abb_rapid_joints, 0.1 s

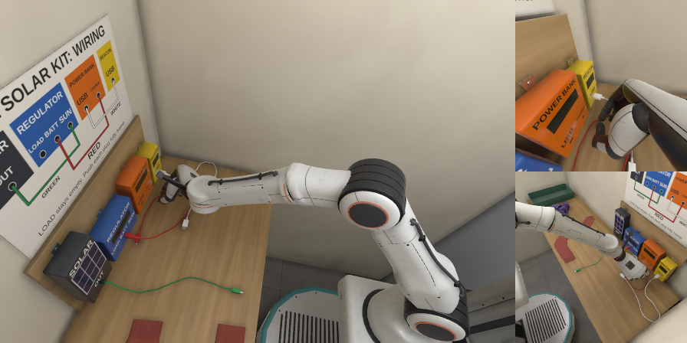R joints 16 42 90 -81 25 145, 811 -268 94, 60 11 -80, 4 -99 -10, 0, tips 24 52 155, 26 77 158, 9 61 105, -14 57 94, -30 56 84. Torso joints 541. Camera 530 238 892, -2 -66 -75, -97 -15 16
MoveAbsJ [15.7,41.8,90.2,-81.1,25.3,145.2], vmax, fine, tool0;
g_MoveTo 0.0;
Set_thumb [24.1,51.8,155.0];
Set_index [26.0,77.4,157.5];
Set_middle [9.2,61.3,105.0];
Set_ring [-13.8,56.8,94.0];
Set_little [-30.5,55.6,84.4];
Set_torso [541.3];

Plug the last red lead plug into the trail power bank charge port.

MoveAbsJ [11.0,44.6,89.7,-89.5,31.5,150.3], vmax, fine, tool0;
Set_thumb [24.1,56.4,154.0];
Set_index [25.9,74.8,157.3];
Set_middle [9.1,61.4,105.3];
Set_ring [-13.8,57.0,93.6];
Set_little [-30.3,55.6,84.3];
